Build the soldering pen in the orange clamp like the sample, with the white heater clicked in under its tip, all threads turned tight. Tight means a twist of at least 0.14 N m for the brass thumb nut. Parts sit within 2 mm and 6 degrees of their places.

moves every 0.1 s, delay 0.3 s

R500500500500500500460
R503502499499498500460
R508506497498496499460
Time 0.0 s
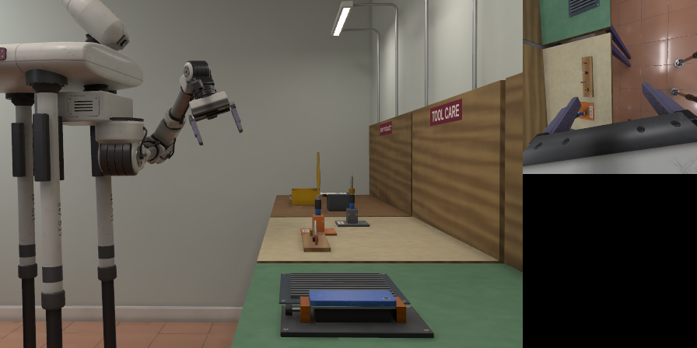C502 R471486638533587463406529485110e410492717

R515512494496492499460
R521518492494487499460
R526521491493484498472
R528521491493483497500
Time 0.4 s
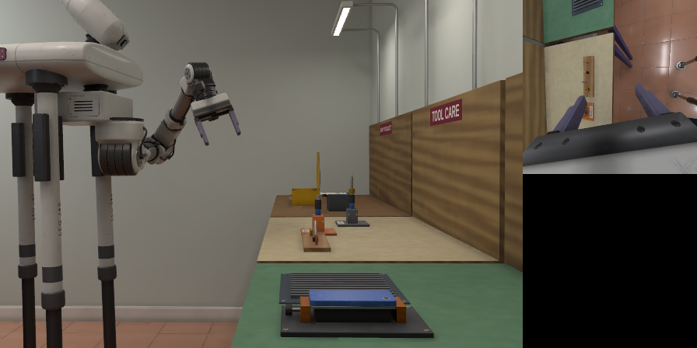C502 R473488637535586463406530481079e410493717

R532523490492482497500
R536526489492482498500
R539527489492482498500
R539526489492482497500
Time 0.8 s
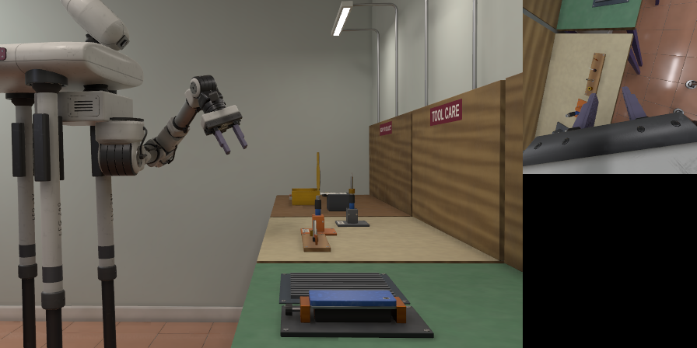C502 R484497633545582464414529457044e411496717

R537525490492482497500
R535525490492482497500
R533526489492482497500
R531527488492482497500
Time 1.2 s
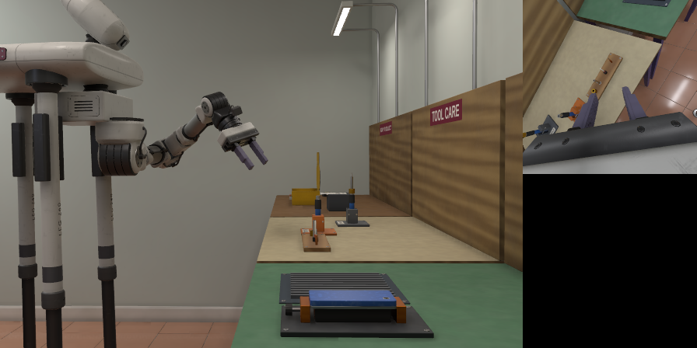C502 R500508628556576468429524434044e417497716

R530529488492482498500
R531532487492482498500
R529531488492481497500
R526527490492481497500
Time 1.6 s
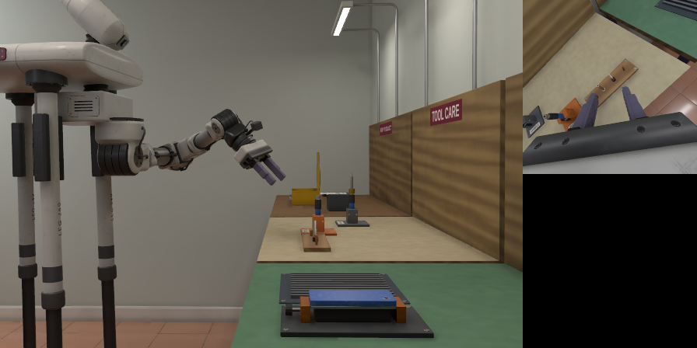C502 R514519623566571475450517415044e427499713

R523524491492482498500
R522523492493483498500
R518520493494486498500
R512513495496491499500
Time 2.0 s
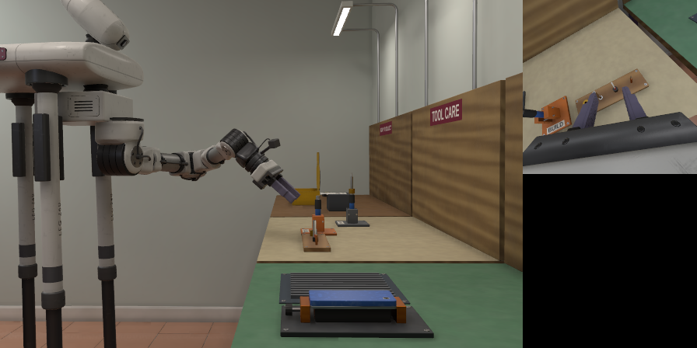C502 R525532619573567486474508404044e441507708

R506507497498495499500
R504503499
R502502499
R501501500500500500500
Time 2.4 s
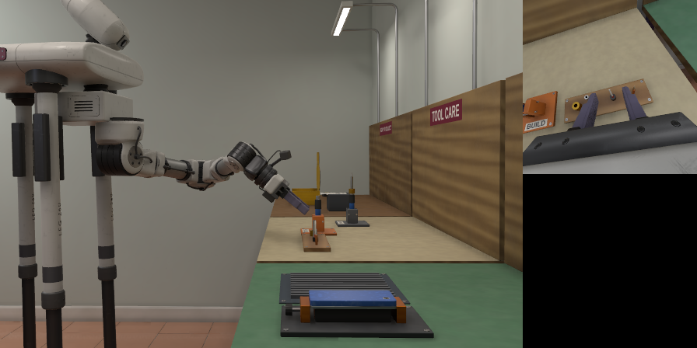C502 R532539616576565493491500400044e450515701

hold
hold
R500501500500500500484
R504507500
R508514501499500501500
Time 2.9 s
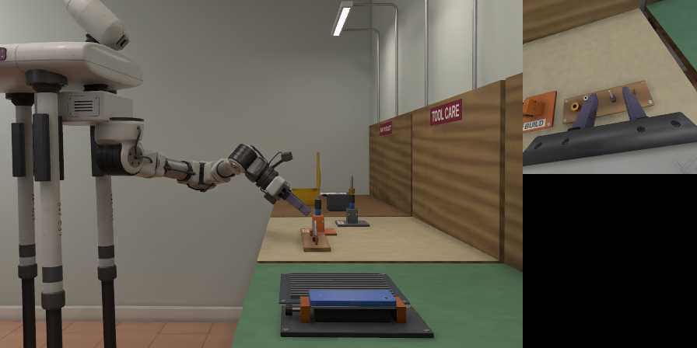C502 R532539616576564494492500400044e451516701

R512522501
R514525501
R513523500500499500500
R510517500
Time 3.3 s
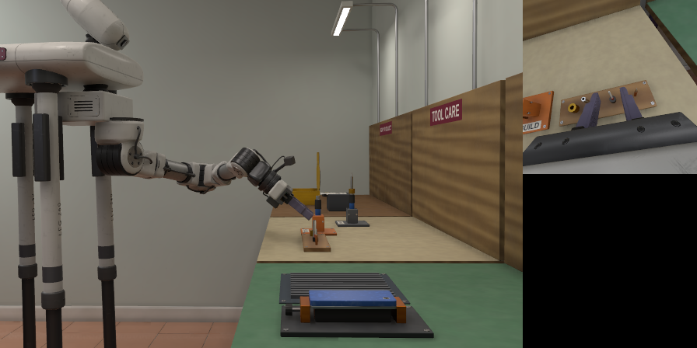C502 R535543616576565494492500400029e451518700

R505509500
hold
R500500500
R500500500500500500472
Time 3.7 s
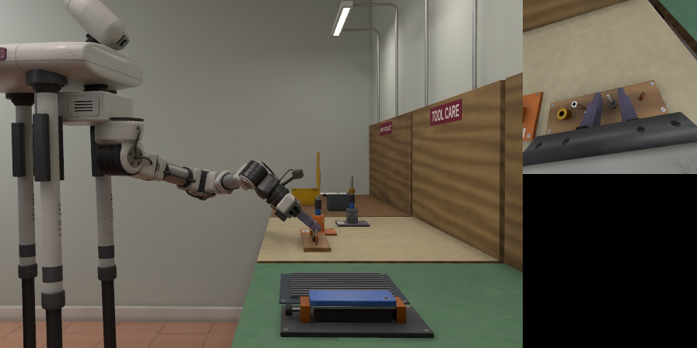C502 R540552616576565495493499400028e451523698

hold
hold
hold
hold
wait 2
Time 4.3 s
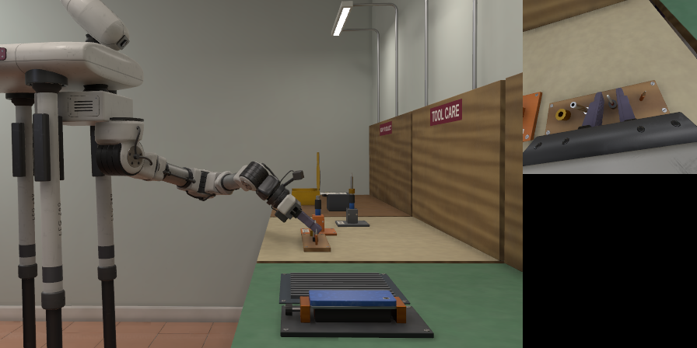C502 R540552616576565495493499400016e451524698

hold
R500494500e501493502
R500485500
R500472500
R500462502
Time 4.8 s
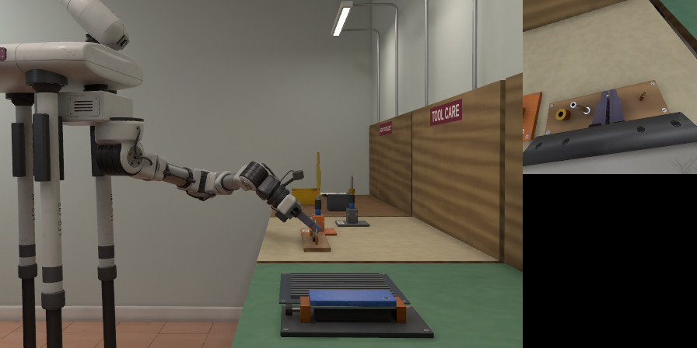C502 R540552616576565495493499400002e451523698

R501456508
R501455516
R502460528500497500500
R503467537500493500500e486480511
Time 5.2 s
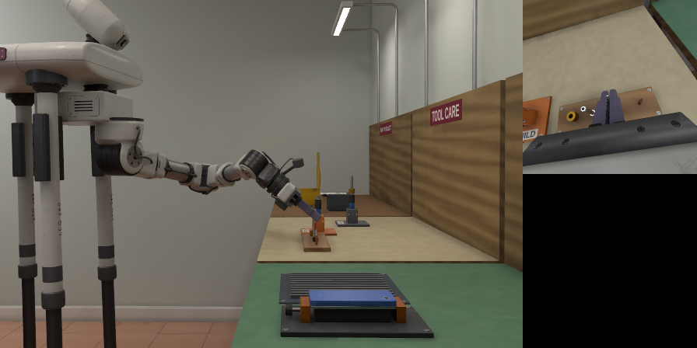C502 R540542616576565495493499400002e453517699

R504478545500491500500e481486513
R504487550500490500500e478493513
R504495552500490500500e476500513
R504499552500491500500e477502511
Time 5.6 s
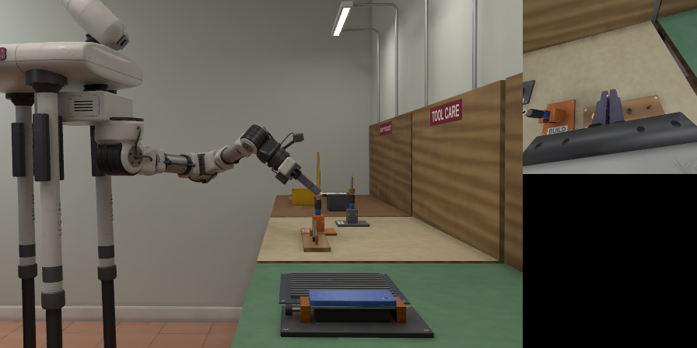C502 R541525626576565498498499400002e449508703

R503502549500492500500e477503510
R503501543500492500500
R502500531500494500500
R501501519501497500500
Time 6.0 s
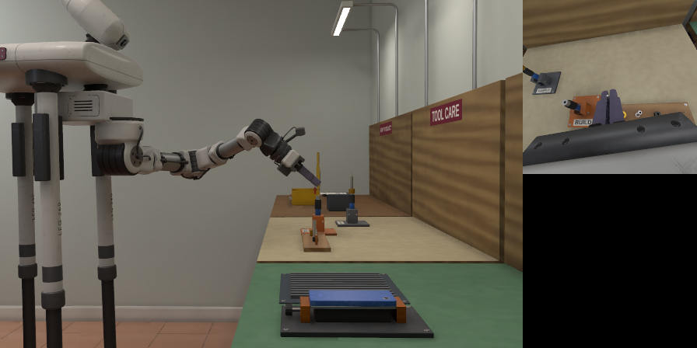C502 R543522648575565508512499401002e440507708

R501500510
R500500505500499500500
hold
hold
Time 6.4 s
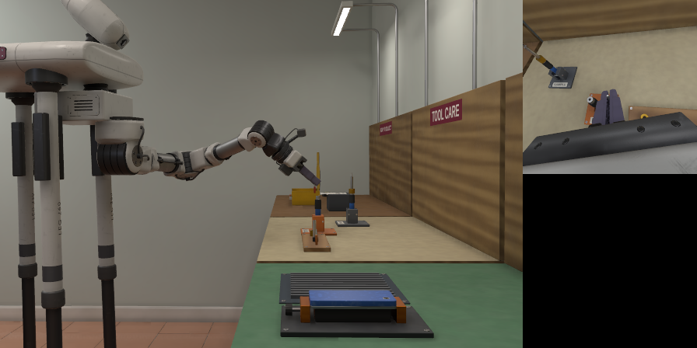C502 R544522661575565514520499402002e434508711

hold
R502501505
R504501512
R506502521
R507502526500500499500
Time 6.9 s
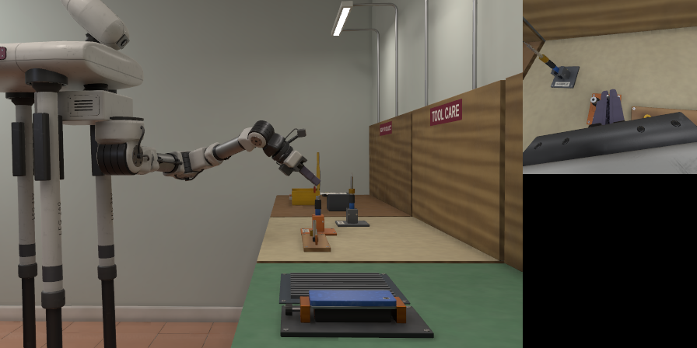C502 R544522663574565515520499402002e433508711

R506503523
R505504517
R503506508
R501506503
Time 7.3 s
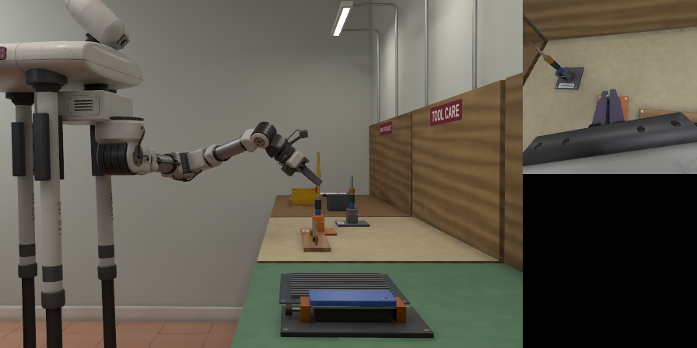C502 R546522670575565515520499402002e431509712

R500506500
R500505500
hold
hold
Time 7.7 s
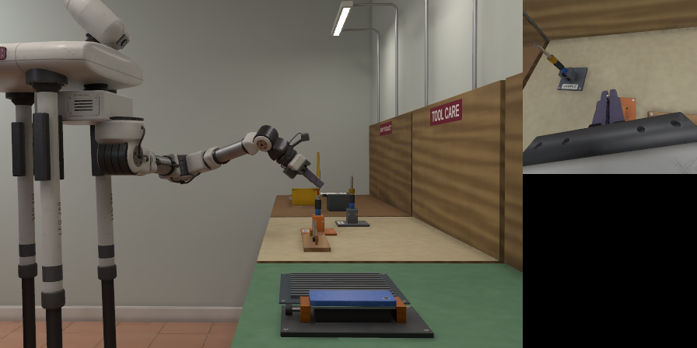C502 R548525675575565515520499402002e429511712

hold
R500503500
R500506500
R500508500
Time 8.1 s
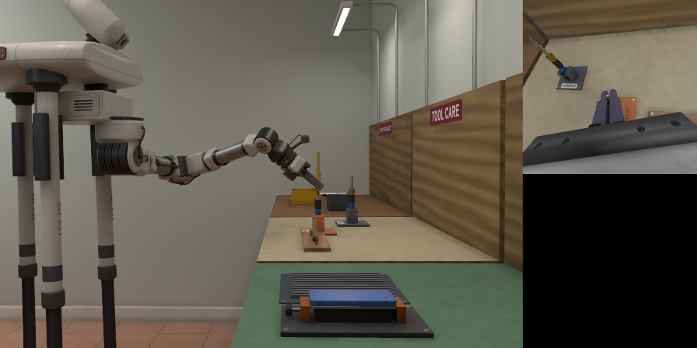C502 R548526675575565515520499402002e429511712

R500508500
R500512500
R500514500
R501514500
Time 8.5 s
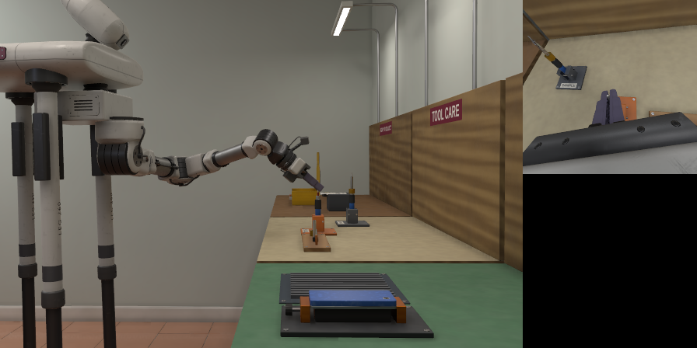C502 R548527675576564515520499402002e429512712

hold
hold
hold
R501509500
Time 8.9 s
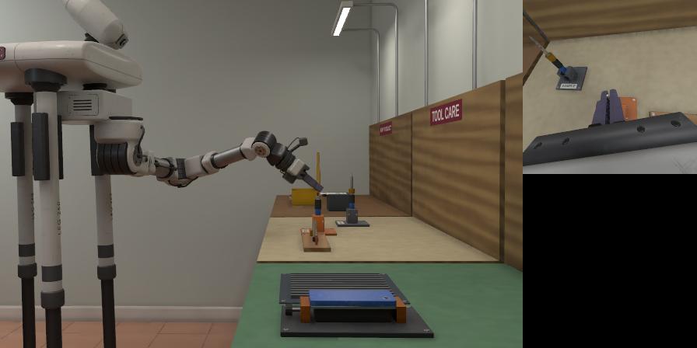C502 R548528675577563515520499402003e428514712

R501506500
R501502500
R501499500
hold
hold
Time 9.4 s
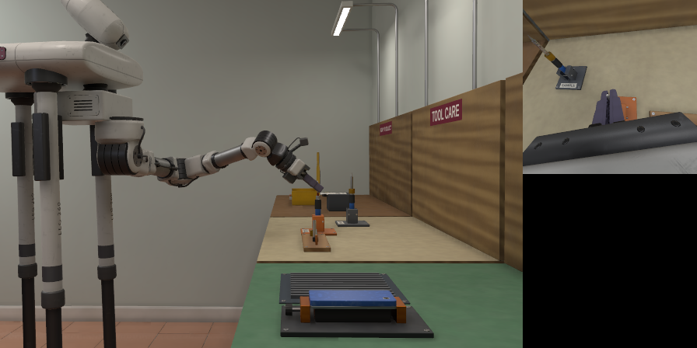C502 R548528675576564515520499402002e428513712

R500498500
hold
R500497500
hold
hold
R500500500500500500500
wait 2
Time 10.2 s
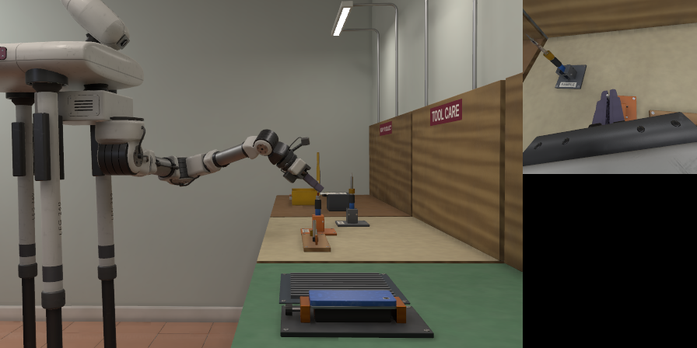C502 R548528675574565515520499402002e429512712

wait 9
R500500500500500500526
hold
hold
hold
hold
hold
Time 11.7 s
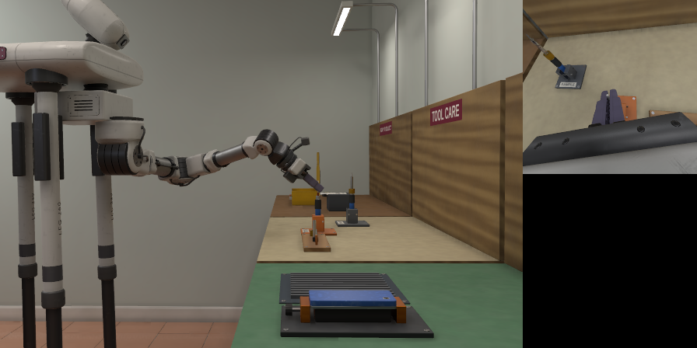C502 R548528675574565515520499402010e429512712

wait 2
R493497498
R485495495500500499500
R479496490500501499500
R479499483500502500500
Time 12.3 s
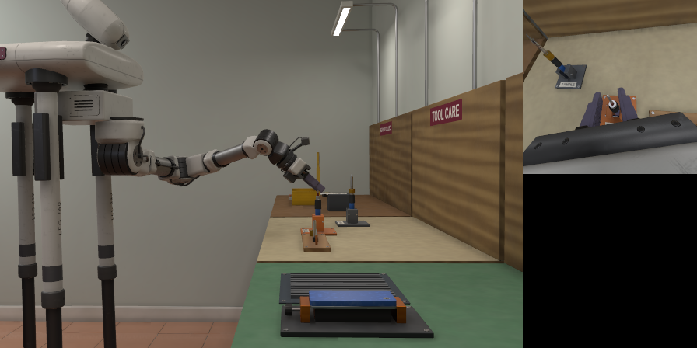C502 R548528675574565515520499402028e429512712

R486504470500504500500
R493509458500506500500
R498513451500507500500
R498514448500507501500
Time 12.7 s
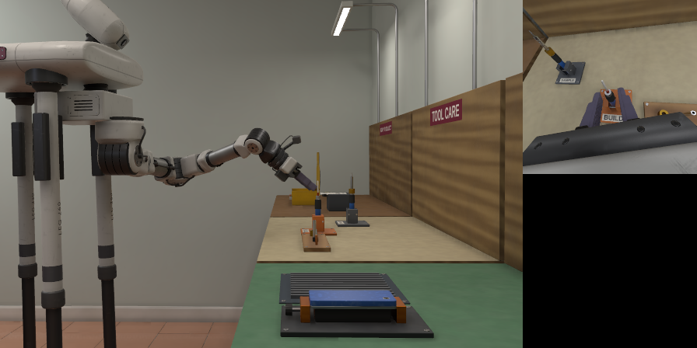C502 R540526671575564514519499402028e424513713

R498514447500507500500e526503490
R498513446500508500500
R498513447500508500500
R498513447500508500500
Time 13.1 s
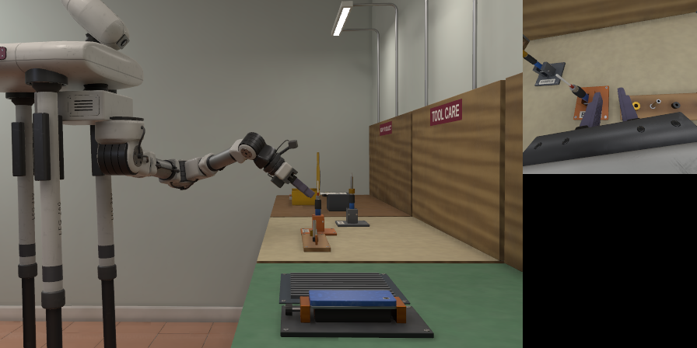C502 R538531652576565507510499401028e431516710

R498514447500507500500
R497514447500507500500
R497513450500507500500
R498511455500507500500e526503481
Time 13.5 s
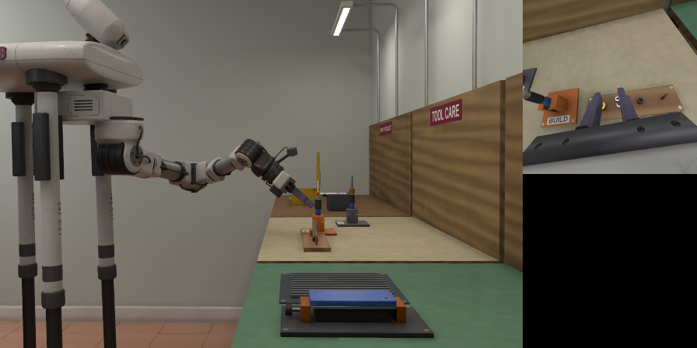C502 R536537629576565499499500400028e443518705

R498508467500505500500
R499505480500503500500
R500502490
R500501495
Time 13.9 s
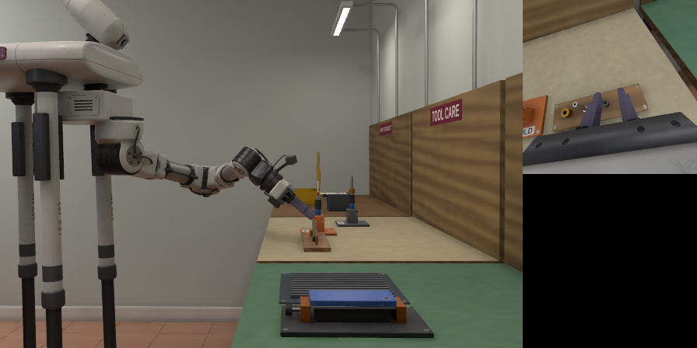C502 R535542609576565491489500401028e455520696

hold
hold
R500500500
hold
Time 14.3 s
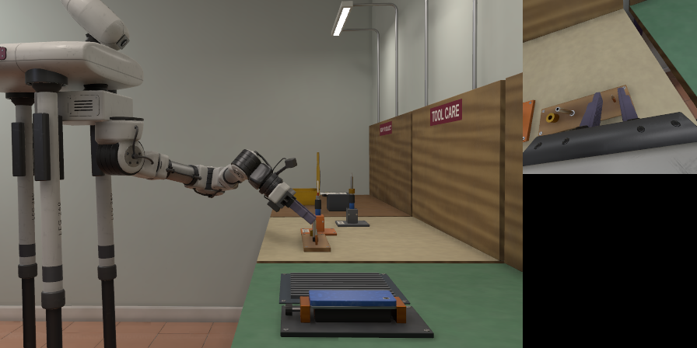C502 R534544603576565490487500401028e459521693

R501501500
R503507500
R505514500
R507521499
R508525499
R508523499
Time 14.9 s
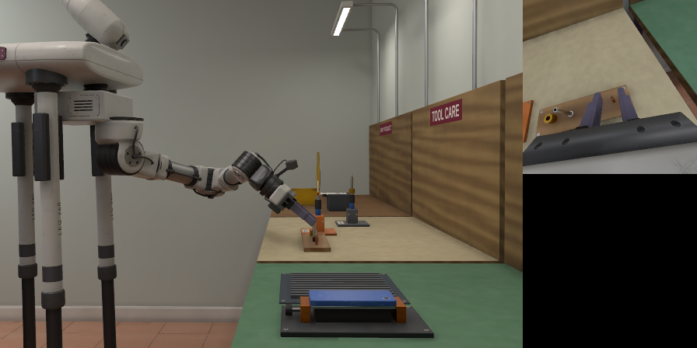C502 R535546602576565490487500401028e459522693

R506517499
R503509499
R501503500
hold
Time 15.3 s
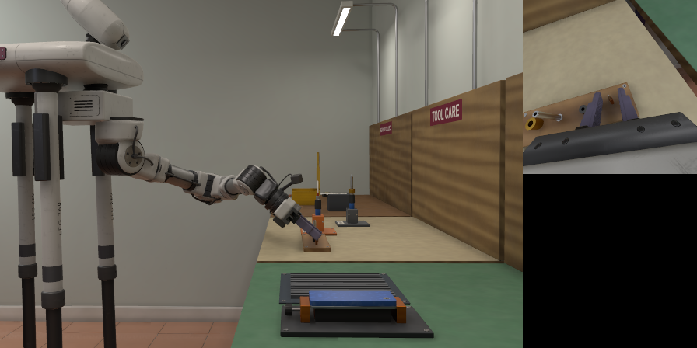C502 R538555602575565490487500401028e458526691

R500500500500501500472
hold
hold
hold
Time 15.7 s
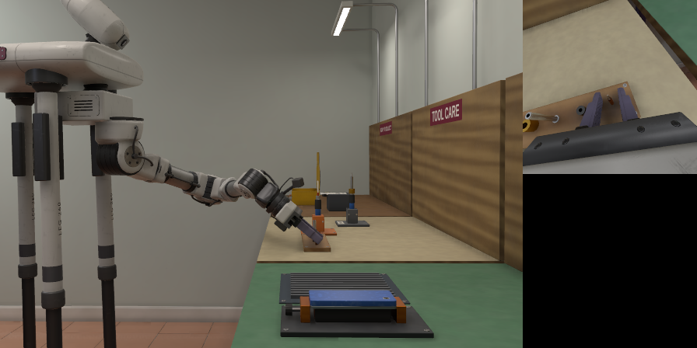C502 R539556602576565489486500401028e458528691

hold
hold
hold
hold
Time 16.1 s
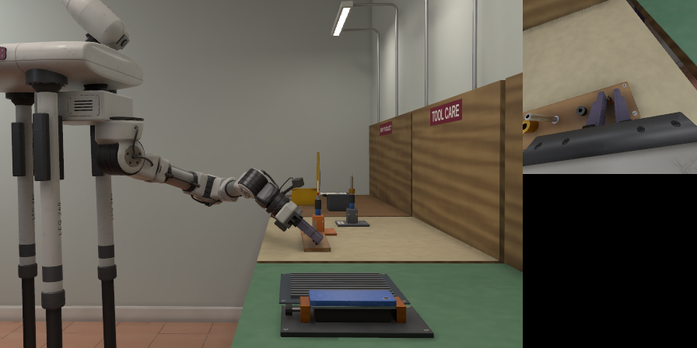C502 R539556602576565489486500401008e458528691

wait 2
R500492500
R500482501
R500467502e506480502
R500456503e507473503
R501449508e504470506
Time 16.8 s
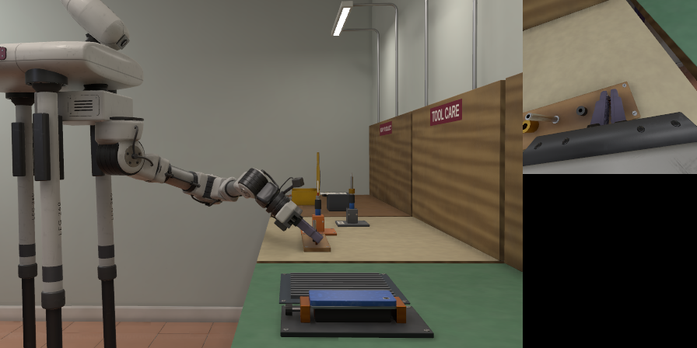C502 R539555602575565489486500401006e458527691

R502448514500499500500
R503451524500498500500
R504456532500497500500
R505465542500494500500
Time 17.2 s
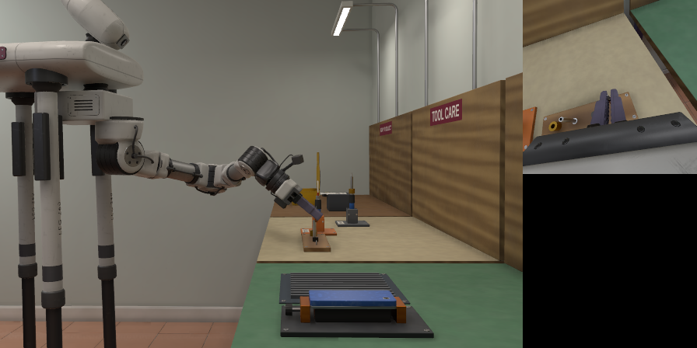C502 R539539603575565489486500401006e460517693

R505473550500491500500
R506483554500491500500
R506490556500491500500
R506496557500491500500
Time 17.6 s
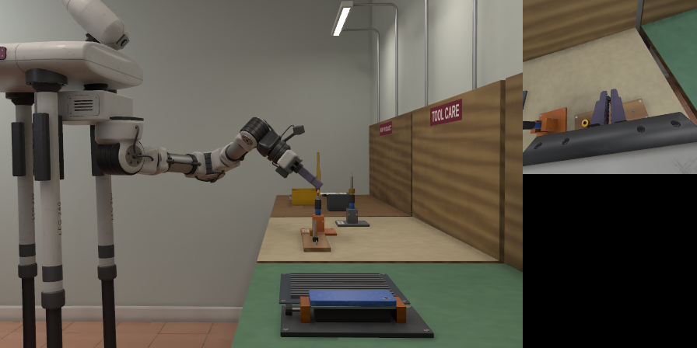C502 R541520616576565493491500400006e456508698

R506499557500492500500
R506501558500492500500
R505501557500492499500
R505501554500492499500
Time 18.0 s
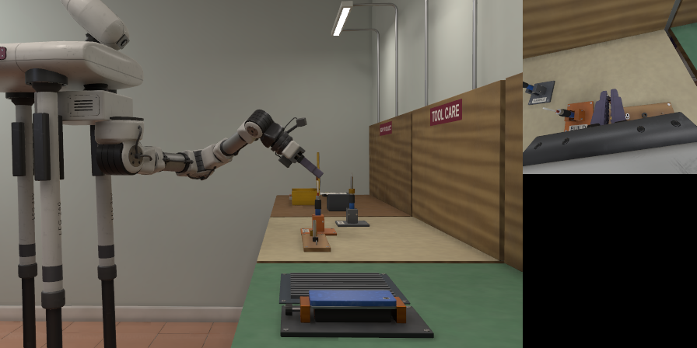C502 R544515639576565502504499400006e446507705

R505501550501493500500e481499508
R504501537501495500500
R502500523500497500500
R501500511
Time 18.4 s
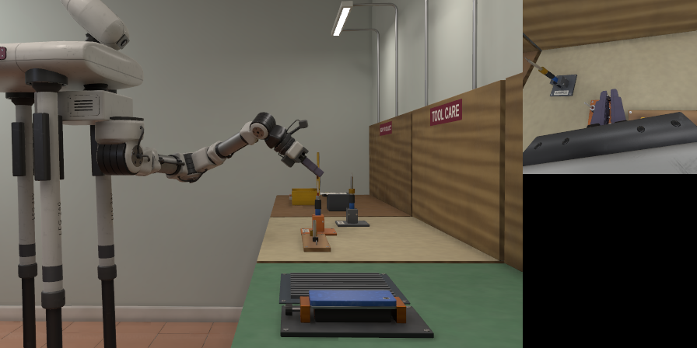C502 R546515663576564511515499401006e436510710

R500500505500499500500
R500500502
hold
hold
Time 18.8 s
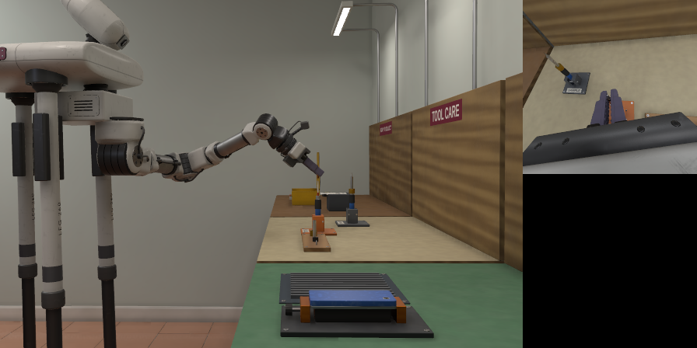C502 R548515674575564514520499402006e432509711

R500501500
R500503500
R500505500
R500505500
R500504500
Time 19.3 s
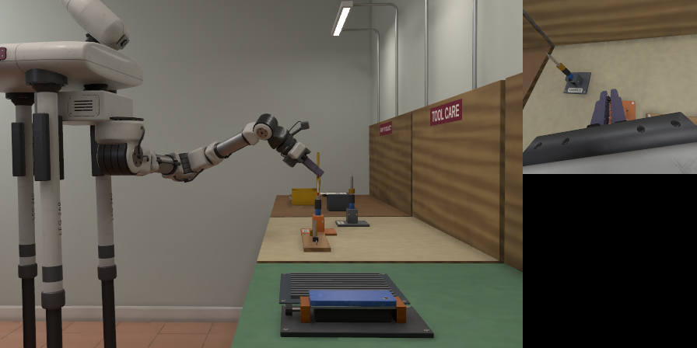C502 R548515675575564515520499402006e432509711

R500504500
R500505500
R500505500
R500506500
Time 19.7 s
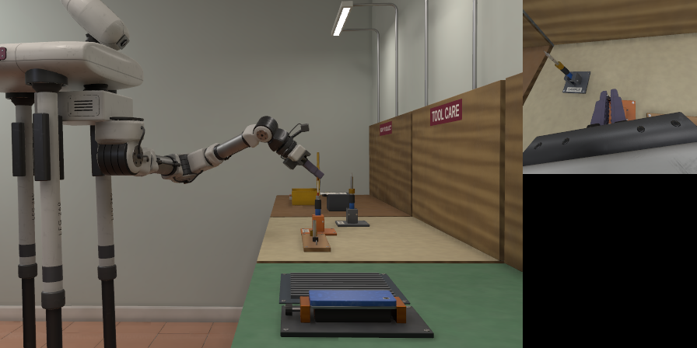C502 R548517675575564515520499402006e431510711

R500506500
R500506500
R500505499
R500505499
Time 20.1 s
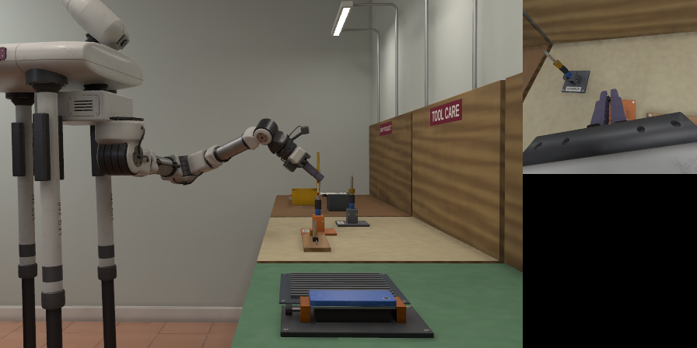C502 R548519675575564515520499402006e431512711

R500505500
R500505500
R500505500
R500504500
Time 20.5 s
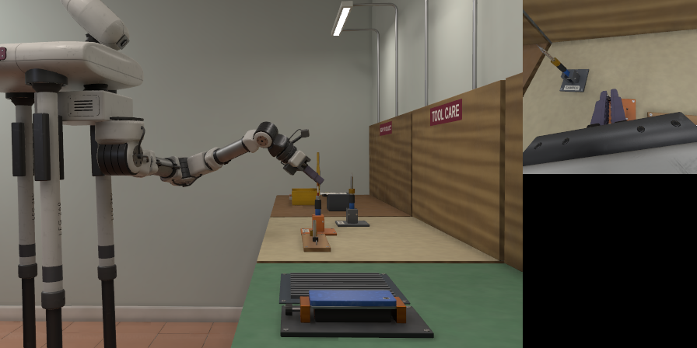C502 R548522675575564515520499402006e431513711

hold
hold
R500502499500500500522
hold
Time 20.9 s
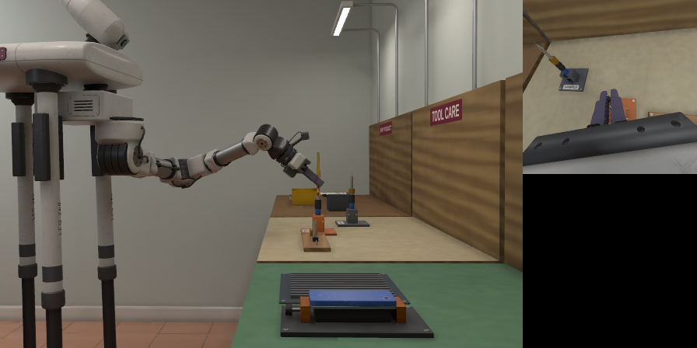C502 R548523675575564515520499402006e430514711

R500502500
hold
hold
hold
